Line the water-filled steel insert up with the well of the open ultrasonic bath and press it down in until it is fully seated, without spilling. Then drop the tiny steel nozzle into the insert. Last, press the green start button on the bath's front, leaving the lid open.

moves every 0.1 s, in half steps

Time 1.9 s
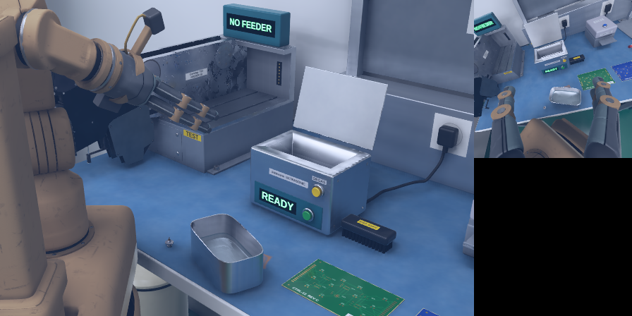C525 R481563432559550564563520425106t500437622i510562623m490562623e426522444

R503500502
R502502504
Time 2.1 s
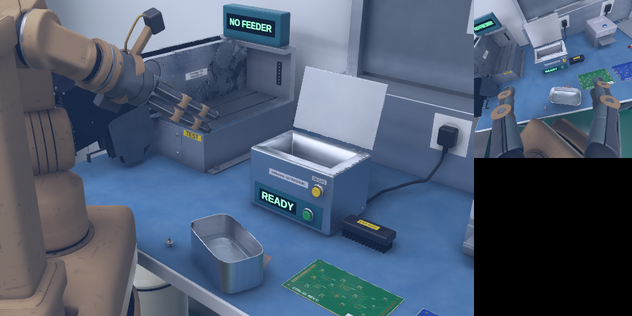C525 R481563432559549564564520425106t500437622i510562623m490562623e426522444

Re502488497
Re504474493
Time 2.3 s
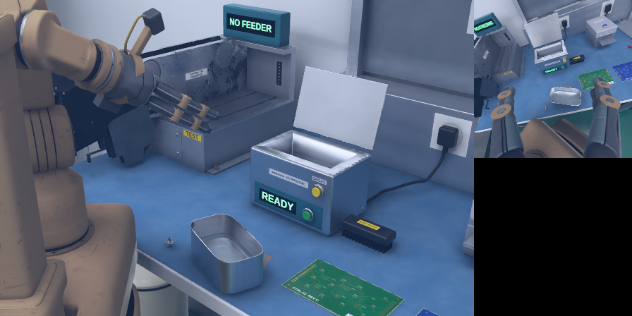C525 R481563432559549564563520425106t500437622i510562623m490562623e426521443

Re505466489
R502502501e506464487
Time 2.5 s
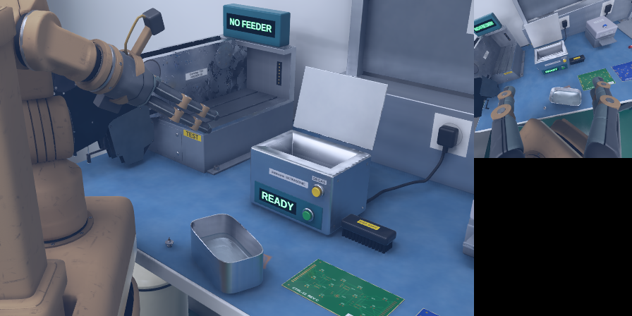C525 R481563432559549564564520426106t500437622i510562623m490562623e427517442

R502500501e506466487
Re505470489
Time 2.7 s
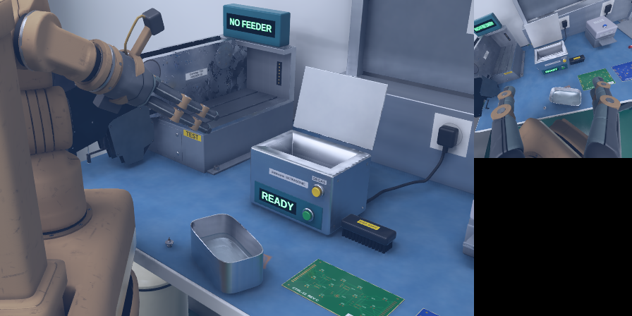C525 R481563432559549564564520426106t500437622i510562623m490562623e428513441

hold
Re502490497
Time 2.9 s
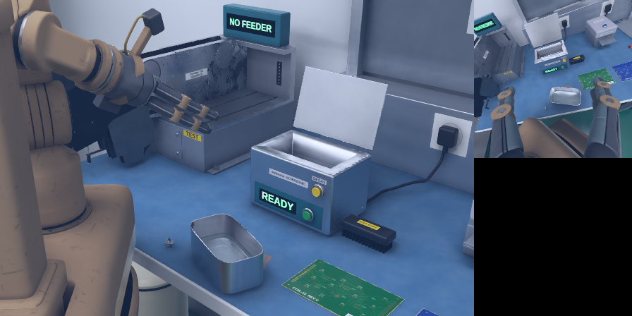C525 R481563432559549564564520425106t500437622i510562623m490562623e428511440

hold
hold
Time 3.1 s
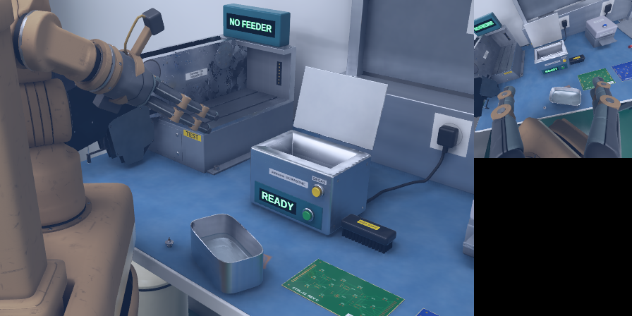C525 R481563432559549564564520425106t500437622i510562623m490562623e428510440

hold
hold
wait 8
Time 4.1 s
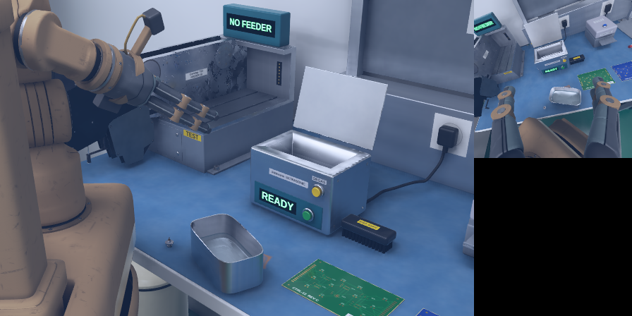C525 R481563432559549564563520425106t500437622i510562623m490562623e428510440

R514518504499498506500t500502500i500498500m500498500
R526538507497494512500t500505500i500495500m500495500
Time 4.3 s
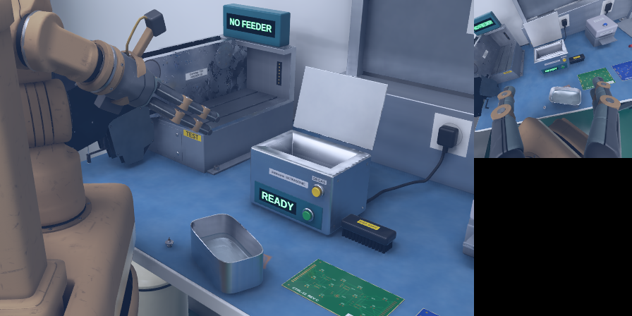C525 R481564432558551564564521426106t500437622i510562623m490562623e428510438

R538558507494492517500
R544576509489492521500t500504500i500496500m500496500
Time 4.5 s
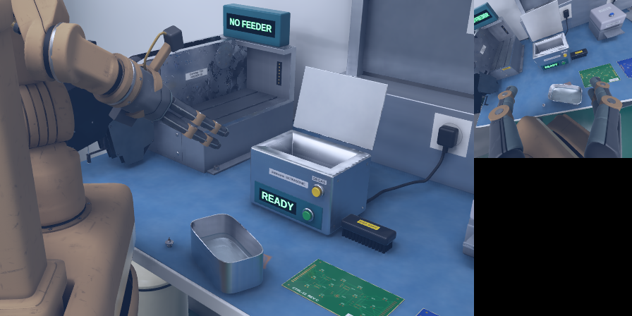C525 R484569433554554565565523427105t500440623i510559624m490559624e430509432

R547588515485492524500t500504500i500496500m500496500
R547594520481494523500t500504500i500496500m500496500
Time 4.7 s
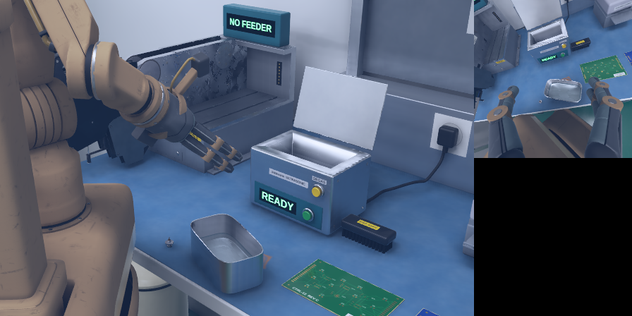C525 R490580434545563564565526429099t500443623i510556624m490556624e436509426

R542596524475500522500
R535592527470504521500t500503501i500498501m500498501
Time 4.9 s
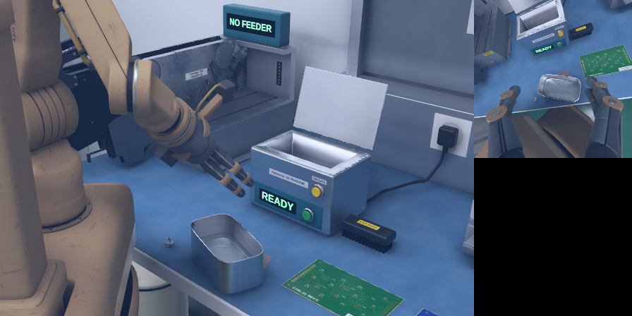C525 R494588436539569561565526428095t500445623i510554624m490554624e443510422

R526584530467506519500t500512502i500491501m500491501
R518576532465510514500t500500501i500500499m500500499
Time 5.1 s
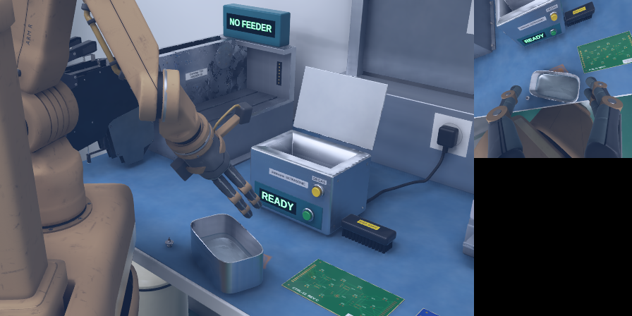C525 R497598439534578552562523425093t500446623i510553624m490553624e449512422

R508566533466514512500t500507501i500494501m500494501
R501558532468516510500t500494498i500504499m500504499
